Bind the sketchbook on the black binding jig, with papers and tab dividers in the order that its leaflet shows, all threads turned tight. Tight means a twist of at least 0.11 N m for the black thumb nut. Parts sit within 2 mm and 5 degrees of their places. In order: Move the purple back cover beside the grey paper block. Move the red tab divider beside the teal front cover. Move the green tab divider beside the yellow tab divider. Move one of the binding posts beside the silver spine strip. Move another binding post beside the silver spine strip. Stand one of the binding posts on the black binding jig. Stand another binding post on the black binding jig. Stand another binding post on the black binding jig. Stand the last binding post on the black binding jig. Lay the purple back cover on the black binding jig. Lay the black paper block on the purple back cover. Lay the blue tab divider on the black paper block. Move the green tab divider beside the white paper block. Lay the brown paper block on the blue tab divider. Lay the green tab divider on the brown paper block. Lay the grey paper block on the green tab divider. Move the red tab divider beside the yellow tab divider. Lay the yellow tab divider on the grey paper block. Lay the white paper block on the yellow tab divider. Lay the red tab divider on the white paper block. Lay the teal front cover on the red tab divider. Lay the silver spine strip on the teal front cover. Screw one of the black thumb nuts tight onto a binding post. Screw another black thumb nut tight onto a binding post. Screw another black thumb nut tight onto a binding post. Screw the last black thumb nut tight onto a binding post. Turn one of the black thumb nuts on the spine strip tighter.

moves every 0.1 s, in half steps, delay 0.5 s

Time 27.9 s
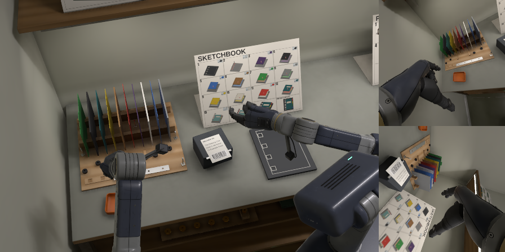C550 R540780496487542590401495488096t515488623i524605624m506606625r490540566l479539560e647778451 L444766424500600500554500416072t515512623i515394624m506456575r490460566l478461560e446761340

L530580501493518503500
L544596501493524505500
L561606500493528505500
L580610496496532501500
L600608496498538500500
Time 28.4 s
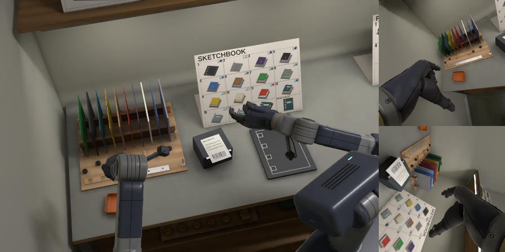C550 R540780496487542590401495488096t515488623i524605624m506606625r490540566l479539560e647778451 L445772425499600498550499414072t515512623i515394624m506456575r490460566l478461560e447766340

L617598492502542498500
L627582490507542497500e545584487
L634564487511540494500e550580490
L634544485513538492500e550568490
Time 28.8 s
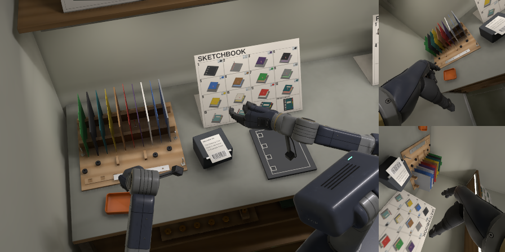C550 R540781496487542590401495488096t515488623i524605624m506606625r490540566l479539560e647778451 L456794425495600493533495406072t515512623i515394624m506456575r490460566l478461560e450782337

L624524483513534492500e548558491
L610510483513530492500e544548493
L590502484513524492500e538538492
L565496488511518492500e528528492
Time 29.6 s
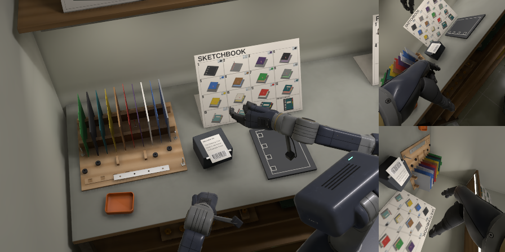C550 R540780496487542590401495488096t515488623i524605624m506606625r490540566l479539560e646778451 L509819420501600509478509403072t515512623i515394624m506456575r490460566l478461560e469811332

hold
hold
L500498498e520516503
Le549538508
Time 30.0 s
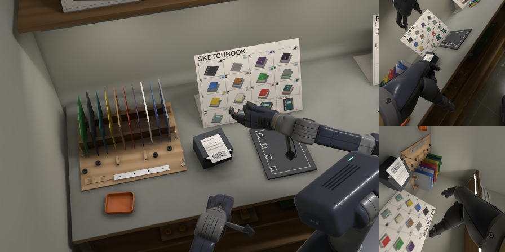C550 R540781496487542590401495488096t515488623i524605624m506606625r490540566l479539560e646778451 L516819419505599513472514405072t515512623i515394624m506456575r490460566l478461560e472813331

Le565546510
Le567542513
Le565536514
Le560530516
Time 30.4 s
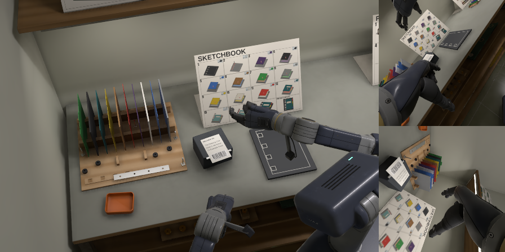C550 R540781496487542590401495488096t515488623i524605624m506606625r490540566l479539560e646778451 L516819419505599513472514405072t515512623i515394624m506456575r490460566l478461560e473814332

Le554524515
Le550518514
Le544514513
hold
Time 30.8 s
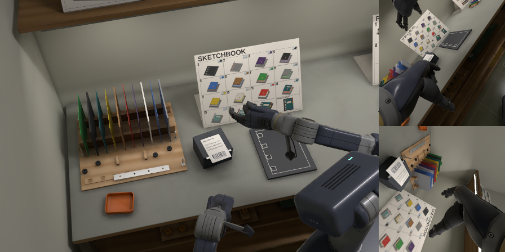C550 R540781496487542590401495488096t515488623i524605624m506606625r490540566l479539560e646778451 L516819419505599513472514405072t515512623i515394624m506456575r490460566l478461560e488823334

hold
hold
Re494512499
Re483542491
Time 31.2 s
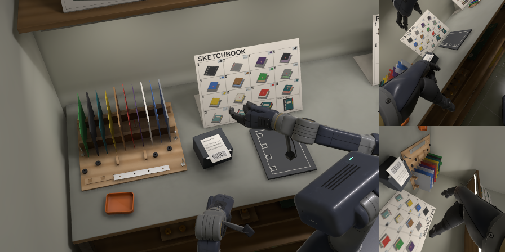C550 R540780496487542590401495488096t515488623i524605624m506606625r490540566l479539560e646778451 L516819419505599513472514405072t515512623i515394624m506456575r490460566l478461560e500828337

Re472566485
Re464572482
Re459570479
Re455566477
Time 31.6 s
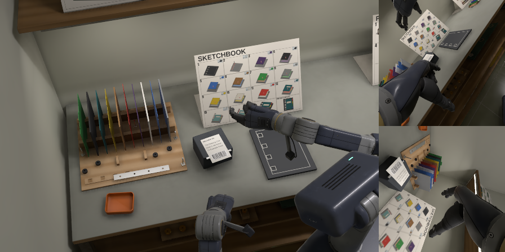C550 R540781496487542590401495488096t515488623i524605624m506606625r490540566l479539560e646780451 L516819419505599513472514405072t515512623i515394624m506456575r490460566l478461560e500828337

Re453562474
Re451556474
Re459542479
hold
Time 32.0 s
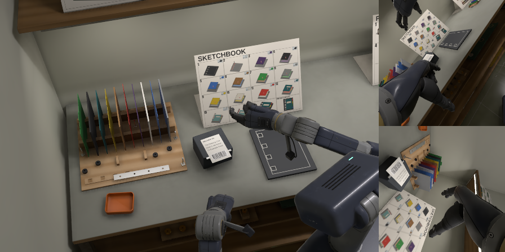C550 R540781496487542590401495488096t515488623i524605624m506606625r490540566l479539560e639794447 L516819419505599513472514405072t515512623i515394624m506456575r490460566l478461560e500828337

hold
hold
B502502501
B508507504
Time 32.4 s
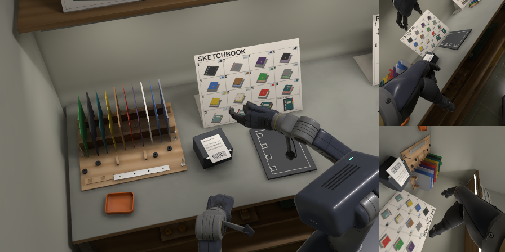C550 R540781496487542590401495488096t515488623i524605624m506606625r490540566l479539560e630806441 L516819419505599513472514405072t515512623i515394624m506456575r490460566l478461560e500828337

R498498498 B517515508
B526522512
B534529515
B540534518
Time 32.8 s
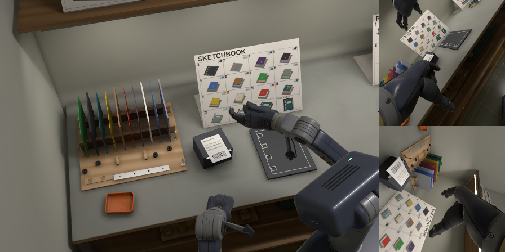C550 R540781496487542590401495488096t515488623i524605624m506606625r490540566l479539560e629807441 L516819419505599513472514405072t515512623i515394624m506456575r490460566l478461560e500828337

B544539520
B547541521
B548542521
B547541522
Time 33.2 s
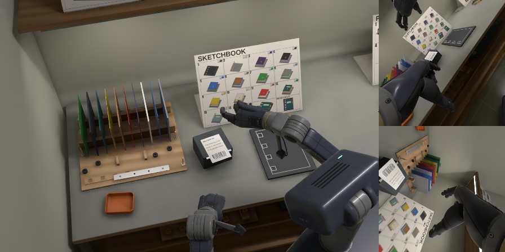C550 R525780498485542589401495485096t515488623i524605624m506606625r490540566l479539560e612807447 L503818421504599513475514404072t515512623i515394624m506456575r490460566l478461560e487828338

B545539521
B541536519
B535531516
B529525513
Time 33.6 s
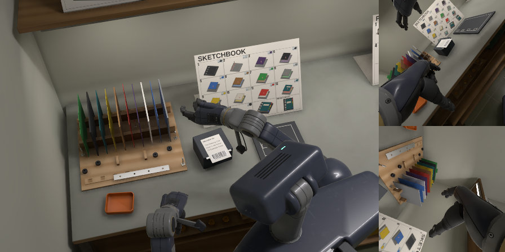C550 R490780502479542588402495479096t515488623i524605624m506606625r490540566l479539560e579807457 L473819424504599513481514403072t515512623i515394624m506456575r490460566l478461560e461828340

B521518509
B512510505
hold
hold
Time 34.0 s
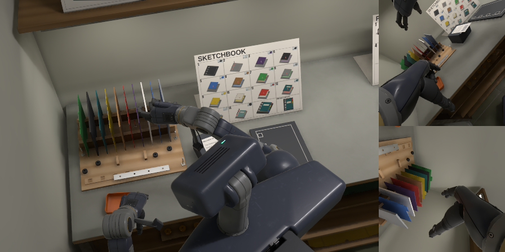C550 R455781503474542587404496473096t515488623i524605624m506606625r490540566l479539560e550807463 L443819424503599513487514402072t515512623i515394624m506456575r490460566l478461560e438828340

hold
hold
hold
hold
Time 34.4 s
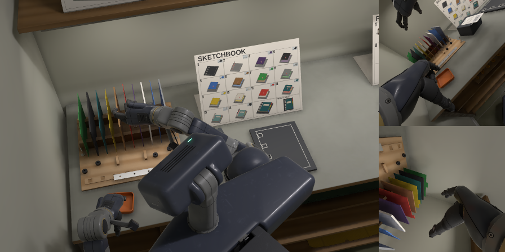C550 R441781503472542586404496471096t515488623i524605624m506606625r490540566l479539560e540807465 L431819424503599514489514402072t515512623i515394624m506456575r490460566l478461560e431828340

hold
hold
hold
hold
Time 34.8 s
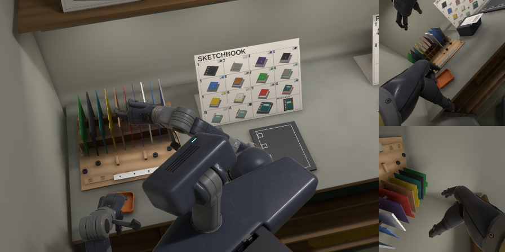C550 R443780503472542586404495471096t515488623i524605624m506606625r490540566l479539560e540807465 L433819424503599514489514402072t515512623i515394624m506456575r490460566l478461560e431828340

R499508504t500506501i500490501m500493500 Lt500494502i500506502
R498520512t500512501i500485501m500488500 Lt500488501i500511501
R499526516t500512501i500486500m500488500 Li500512501
R501528516t500513500i500489500m500488500 Lt500489500i500511500
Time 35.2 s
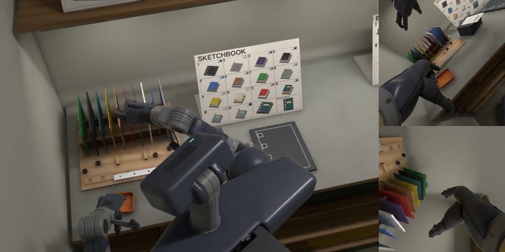C550 R443780503472542586404495471096t515488623i524605624m506606625r490540566l479539560e540807465 L432819424503599514489514402072t515512623i515394624m506456575r490460566l478461560e431828340

R501530518t500512500i500488500m500488500 Lt500489500i500512500
R499530518t500513500i500487500m500488500 Lt500488500i500512500
R499530518t500513500i500488500m500488500 Lt500488500i500511500
R499530518t500511500i500488500m500488500 Lt500489500i500512500
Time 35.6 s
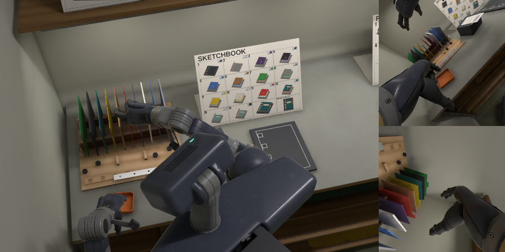C550 R442783505472542586404495471084t515496624i524593626m506597625r490540566l479539560e541809463 L432819424503599514489514402059t515504625i515404626m506456575r490460566l478461560e431828340

R497528518t500510500i500488500m500488500 Lt500490500i500512500
R497526516t500509500i500488500m500488500 Lt500491500i500512500
R500526514t500509500i500495500m500488500 Lt500491500
R500526514t500510500i500495500m500495500 Lt500490500i500505500
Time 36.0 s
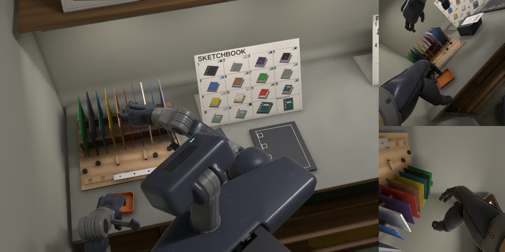C550 R442790510472542586404495471054t515511624i524578625m506583625r490540566l479539560e543811460 L432819424503599514489514402038t515490625i516418625m506456575r490460566l478461560e431828340

R498524512t500504500m500494500 Lt500498499i500505499m500500499
R498522512t500504500 Lt501488497i502515496m500500497r500500498l501499498
R498522510t500502499i500498499m500498499 Lt500498499i500502499m500501500r500500499l501500500
R499518508t501510497i499495498m500496498r500500498l500500498 Lt501488497i501509497m500500499r500500498l501499499
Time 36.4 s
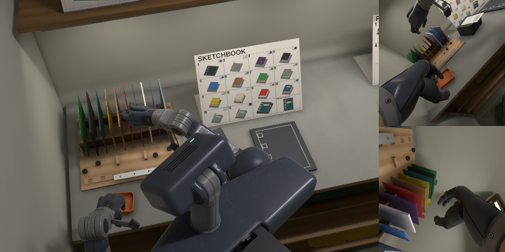C550 R442797514472542586404495471027t515524624i524564626m506568626r490540566l479539560e543813457 L432819424503599514489514402019t515478625i516432626m506456575r490460566l478461560e431828340

R499510504t500502499i500499499m500499499r500500499l500500499 Lt499503501i498493502m500500502r500500501l500500501
Rt500507498i499497499m500496499r500500498l500500499 Lt500497500i500502500m500499500r500500501
Rt501511497i499495499m500494498r500500497l500500497 Lt501489497i502511496m500500497r500499498l500500498
Rt501514495i499493498m500493497l501500497 Lt499503501i499496501m500500501r500500501l500500501
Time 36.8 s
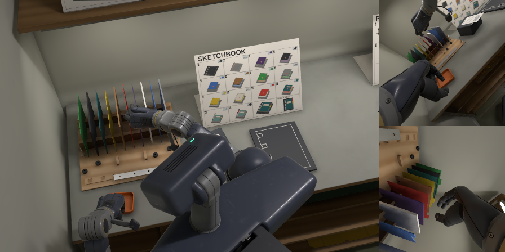C550 R441802517472542586404495471015t515530625i524560626m506561626r490540566l479539560e544814456 L432819424503599514489514402004t516469623i517443624m506456573r490460565l479461559e431828340

Rt501509497i500496499r500500497 Lt499506502m500500501r500500501l500500501
Rt499489504i501506502m500507503r500500502l500500502
Rt499489504r500500502
Rl500500503
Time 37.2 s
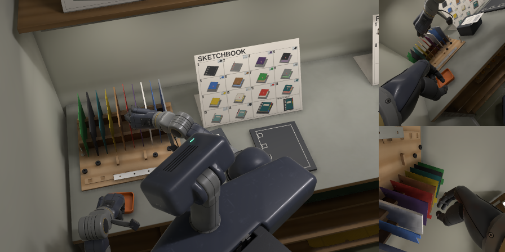C550 R441805518472542586404495471005t515537622i523557624m506558624r490540565l479539559e544814456 L432819424503599514489514402002t516466623i516442624m506456574r490460566l479461559e431828340

Rr500500502
L501498496
hold
hold
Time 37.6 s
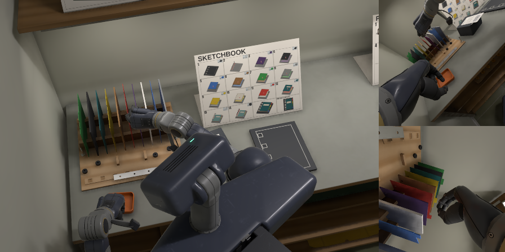C550 R441804518472542586404495471001t516540622i523557624m506556624r490540563l479539557e544814456 L432819424503599514489514402007t515469624i515438625m506456574r490460566l478461560e431828340

hold
R500508498
R500520498
R502530498
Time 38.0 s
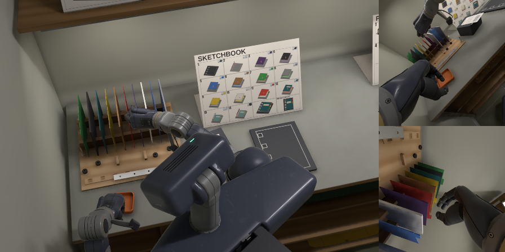C550 R441804518472542586404495471011t515534624i523560625m506560625r490540566l479539559e544814456 L432819424503599514489514402008t515469624i515438625m506456574r490460566l478461560e431828340

R502536498
R502536498
R500536498
R500530498
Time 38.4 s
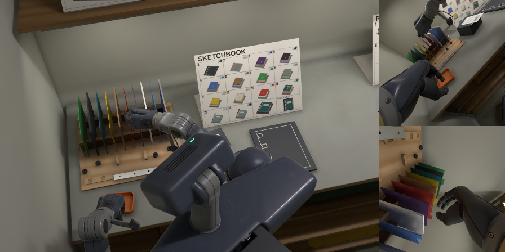C550 R441807518472542586404495471011t515534624i523560625m506560625r490540566l479539559e544815454 L432819424503599514489514402008t515469624i515438625m506456574r490460566l478461560e431828340

R502522498
R502510498
R500504498
hold
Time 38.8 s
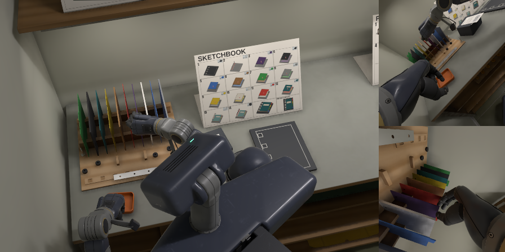C550 R441815518472542586404495471011t515534624i523560625m506560625r490540566l479539559e544818450 L432819424503599514489514402008t515469624i515438625m506456574r490460566l478461560e431828340

Rm501501500
Rt501507500i497493499m498500500
Rt503517496i497487495m498492498
Ri498487495m498492499
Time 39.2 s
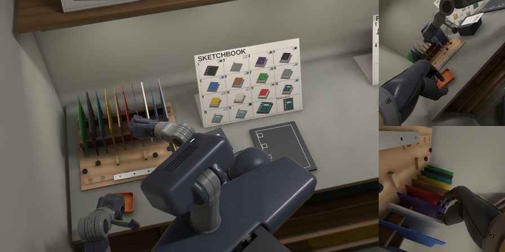C550 R441818518472542586404495471011t515534624i523560625m506559625r490540566l479539559e545819449 L432819424503599514489514402008t515469624i515438625m506456574r490460566l478461560e431828340

Rt502514495i499490495
Rt503521490i499488494m500496499
Rt504523489i499488494
Rm500496498
Rt503521490i499487494m500495498
hold
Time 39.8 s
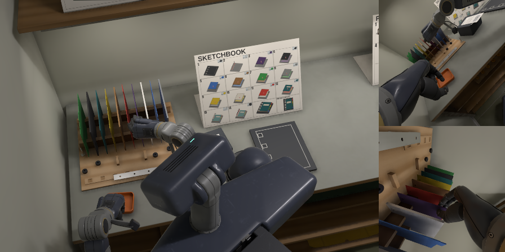C550 R441818518472542586404495471000t516541624i521554624m504554625r490540566l479539559e545819449 L432819424503599514489514402008t515469624i515438625m506456574r490460566l478461560e431828340

Rt503520491m501494498
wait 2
R500484498
R500468498
R500446498
R500428498
R502414498
